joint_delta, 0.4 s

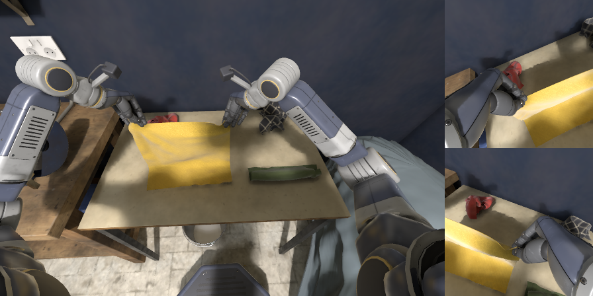R joints 28 69 -58 95 55 -85 60, 544 -39 1016, -10 42 -90, 99 1 -11, 0, tips 13 40 125, 20 49 125, 4 49 126, -13 47 121, -28 49 109. L joints 52 72 -55 92 69 -88 35, 542 227 1030, -11 -34 -93, -99 0 12, 0, tips 14 -43 123, 23 -47 125, 4 -48 126, -13 -47 122, -28 -49 109. Torso joints 546. Base. Head -3 50. Camera 111 -4 1403, 64 -4 -77, -5 -100 0

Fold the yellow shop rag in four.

R466493487395489541444500t504524490i500487495m500493496r500500500l500500500 L453488477407468542458500t503481492i497510496m501507496r500500500l500500500 B500500500
